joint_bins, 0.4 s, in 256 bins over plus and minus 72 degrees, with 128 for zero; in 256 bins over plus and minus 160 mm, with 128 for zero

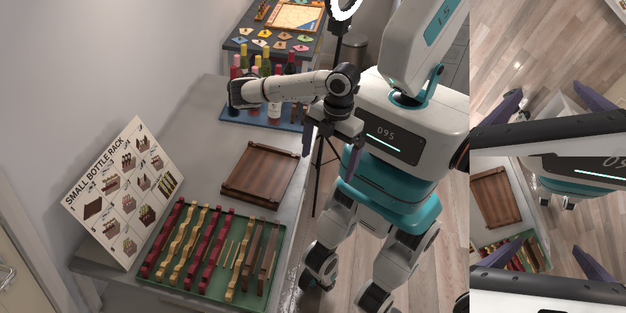R joints 102 21 -59 114 -63 115 -77, 299 -72 339, 0 0 -100, 0 100 0, 128. L joints 99 55 -93 81 92 -93 -77, 536 376 191, 6 2 -100, 97 -22 5, 128. Torso joints 365. Base. Camera 1009 321 1060, -51 -54 -67, -72 69 -1

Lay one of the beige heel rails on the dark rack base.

127 128 128 127 127 128 127 255 128 127 128 127 128 128 128 255 128 129 128 124
